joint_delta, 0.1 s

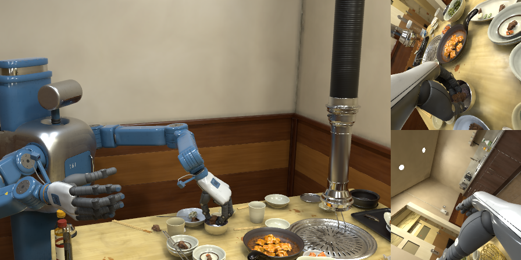R joints 24 80 -5 107 35 -20 145, 795 -555 1119, 74 64 18, 65 -76 -1, 136, tips 21 -16 175, 30 148 177, 6 149 178, -18 150 173, -40 147 146. L joints 97 11 -91 70 64 -92 59, 869 8 780, -18 25 -95, -98 -12 16, 25, tips 22 -44 177, 34 -89 177, 9 -90 178, -14 -61 80, -31 -60 72. Torso joints 69. Camera 1516 -1499 1568, -42 87 -25, 90 44 1

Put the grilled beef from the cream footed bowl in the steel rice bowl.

R499500501500500500500500t500500500 L494501499503495504504485t500490498i499504499m500505498r500500500l501500500
